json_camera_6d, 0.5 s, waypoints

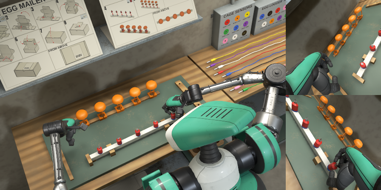R 146 101 1621, 9 70 71, -81 -36 46, 15, tips 17 26 106, 18 68 107, 6 43 74, -10 40 66, -21 39 60. L -292 181 1438, 8 70 71, 3 71 -70, 17, tips 17 -25 106, 17 -70 108, 6 -44 74, -10 -40 66, -21 -39 59. Base. Camera 1306, -9 -70 -71
{"right": {"position": [0.146, 0.101, 1.621], "rotation": [-0.581, 0.613, -0.535, -0.809, -0.365, 0.461], "gripper": 0.015, "thumb": [0.017, 0.026, 0.106], "index": [0.018, 0.068, 0.107], "middle": [0.006, 0.043, 0.074], "ring": [-0.010, 0.040, 0.066], "little": [-0.021, 0.039, 0.060]}, "left": {"position": [-0.292, 0.181, 1.438], "rotation": [0.996, -0.077, -0.040, 0.026, 0.710, -0.704], "gripper": 0.017, "thumb": [0.017, -0.025, 0.106], "index": [0.017, -0.070, 0.108], "middle": [0.006, -0.044, 0.074], "ring": [-0.010, -0.040, 0.066], "little": [-0.021, -0.039, 0.059]}, "base": [0.000, 0.000, 0.000]}

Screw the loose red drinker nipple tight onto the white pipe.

{"right": {"position": [0.144, 0.099, 1.623], "rotation": [0.268, 0.670, -0.693, -0.960, 0.245, -0.134], "gripper": 0.015, "thumb": [0.017, 0.026, 0.106], "index": [0.018, 0.068, 0.107], "middle": [0.006, 0.044, 0.073], "ring": [-0.010, 0.040, 0.065], "little": [-0.021, 0.039, 0.060]}, "left": {"position": [-0.292, 0.182, 1.438], "rotation": [0.996, -0.076, -0.040, 0.026, 0.709, -0.704], "gripper": 0.017, "thumb": [0.017, -0.025, 0.106], "index": [0.017, -0.070, 0.108], "middle": [0.006, -0.044, 0.074], "ring": [-0.010, -0.041, 0.065], "little": [-0.021, -0.039, 0.059]}, "base": [0.000, 0.000, 0.000]}
